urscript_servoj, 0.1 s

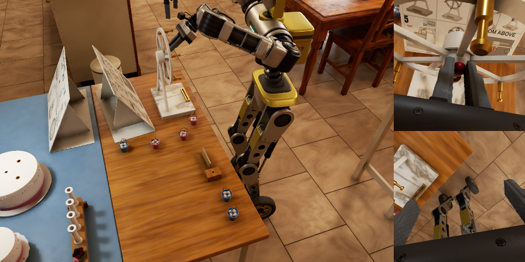R joints 136 59 -121 96 -67 98 -125, 424 -335 368, 0 0 -100, -39 -92 0, 110. L joints 114 -8 -104 97 -113 92 -64, 454 -82 317, 75 15 -65, 19 -98 0, 14. Torso joints 466. Base. Camera 527 1218 1069, -11 -70 -70, -99 14 1
servoj([2.3664, 1.0383, -2.1079, 1.6733, -1.1746, 1.7068, -2.1895]) # right
rq_move(0) # right
servoj([1.9941, -0.1327, -1.8076, 1.6927, -1.9696, 1.6002, -1.1132]) # left
rq_move(222) # left
set_torso([0.466])
set_base([0.000, 0.000, 0.0000])

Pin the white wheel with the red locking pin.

servoj([1.9733, -0.1413, -1.8310, 1.6967, -1.9898, 1.5911, -1.0901]) # left
rq_move(255) # left
set_base([0.000, 0.000, 0.0001])
